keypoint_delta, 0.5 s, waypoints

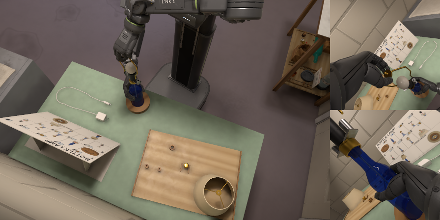R -108 995 501, 67 6 -74, -74 -3 -67, 45, tips 13 8 105, 18 66 105, 4 66 106, -10 68 102, -23 75 92. L -126 699 504, 3 100 3, 65 -4 76, 17, tips 13 -22 104, 20 -52 105, 6 -51 105, -9 -36 47, -18 -35 43. Base. Camera 1126, 2 92 39, 100 -2 0

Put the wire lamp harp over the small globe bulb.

R499501500490498490512499510t498529496i500484498m500490496r501492498l500497501 L506503507492500491510499512t500482495i498507498m499509496r500500500l500500500 B500500500
